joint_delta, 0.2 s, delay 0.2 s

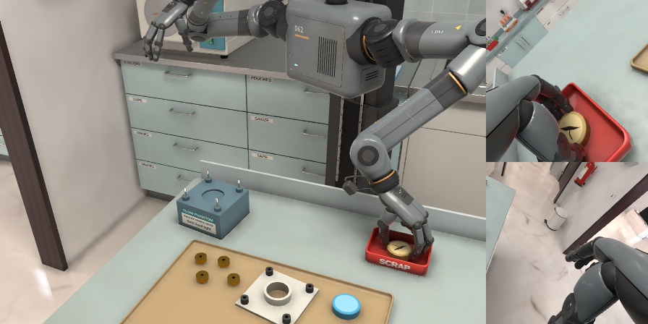R joints 39 71 -5 139 71 -104 58, 477 -225 1187, 1 0 -100, 100 0 1, 96, tips 17 -13 122, 29 106 123, 6 107 125, -18 107 121. L joints 59 106 -97 128 58 -81 151, 375 512 886, 0 -1 -100, 25 -97 1, 47, tips 17 -13 124, 26 -76 125, 6 -76 124, -13 -42 57. Torso joints 667. Base. Camera 1141 962 1570, -53 -70 -49, -78 62 -3

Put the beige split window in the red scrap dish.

R501500499500500500500500t500500500 L499494501496503495502502t500501500i500499500m500499500r500501500 B500500500
